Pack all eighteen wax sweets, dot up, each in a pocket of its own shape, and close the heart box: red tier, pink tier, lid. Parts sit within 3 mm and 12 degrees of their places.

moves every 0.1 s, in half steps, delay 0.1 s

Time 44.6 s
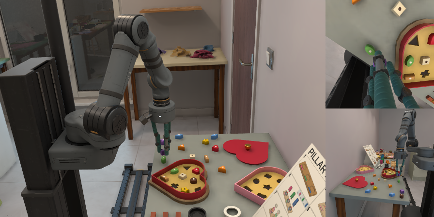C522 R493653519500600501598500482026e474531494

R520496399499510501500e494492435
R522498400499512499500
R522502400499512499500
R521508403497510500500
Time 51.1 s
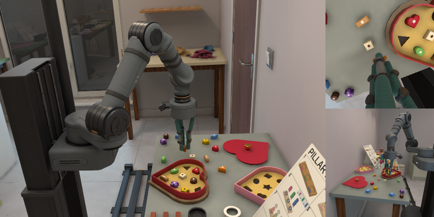C522 R513653521500600500519500402017e484536491

R502518435500528500500e502502468
R504524455499520501500
R504516477
R499506493
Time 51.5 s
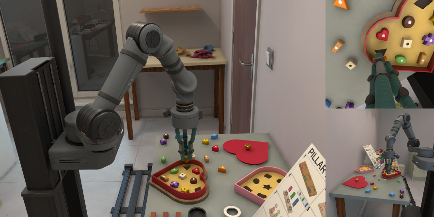C522 R514656509500600500501500400017e484536486

R499500499499500499500
hold
hold
R501510501500504500500
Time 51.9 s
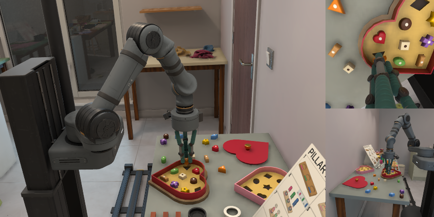C522 R513657508500600500500500400017e484537486

R501520501500508500500
R501524501500506500500
R500524500
R500520500
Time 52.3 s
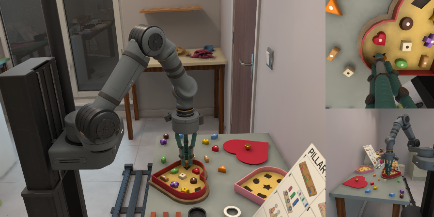C522 R514661508500600499496499400017e487540488

R499518499
hold
hold
hold
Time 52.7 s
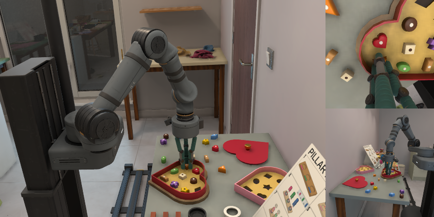C522 R514664508500600500496500400017e488541489

R500502500500500500510
R500502500500500500504
hold
hold
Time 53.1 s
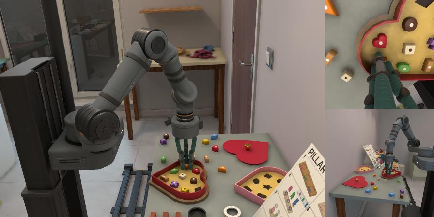C522 R514664508500600500496500400021e488541489

R500496500
R500478500
R501456501
R500432508
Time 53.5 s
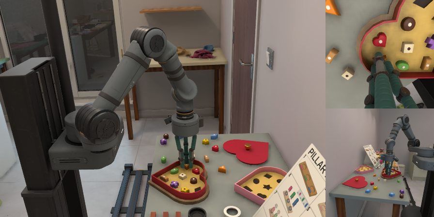C522 R514659508500600500496500400021e486538487

R498424521
R497446555500496500500
R496476586499492501513
R495496603499490501500
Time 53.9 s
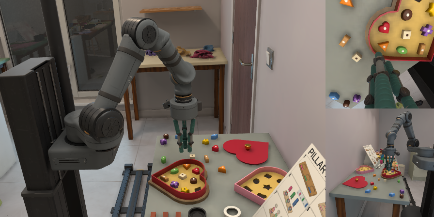C522 R513647519500600500499500400023e482533490

R495504603500490500500
R493506600500490500500
R493508600501490501500
R495512600503490500500
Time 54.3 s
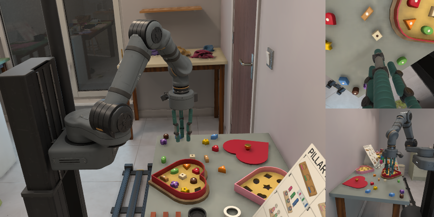C522 R512648539500600499505499400034e485536502

R495516600501490499500e508534567
R493520600501490499500
R493524597501490499500
R496530592503490500500
